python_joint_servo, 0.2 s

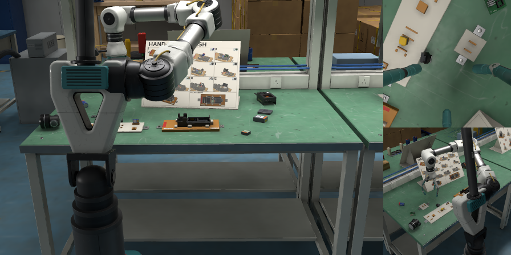R joints 129 26 -99 105 -67 87 -107, 470 8 912, 0 0 -100, 100 5 0, 93, tips 0 -53 199, 45 26 200, -46 26 200. Torso joints 178. Base. Camera -1201 -416 1398, 93 8 -35, 8 -100 -2
arm.servo_j([2.253, 0.454, -1.733, 1.829, -1.176, 1.516, -1.862])
arm.gripper.move(0.093)
arm.move_thumb(0.000, -0.053, 0.199)
arm.move_index(0.045, 0.026, 0.200)
arm.move_middle(-0.046, 0.026, 0.200)
torso.move(0.178)
base.move(0.000, 0.000, 0.000)

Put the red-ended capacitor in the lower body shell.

arm.servo_j([2.254, 0.452, -1.733, 1.827, -1.176, 1.516, -1.861])
arm.gripper.move(0.094)
arm.move_thumb(0.000, -0.054, 0.199)
arm.move_index(0.045, 0.026, 0.199)
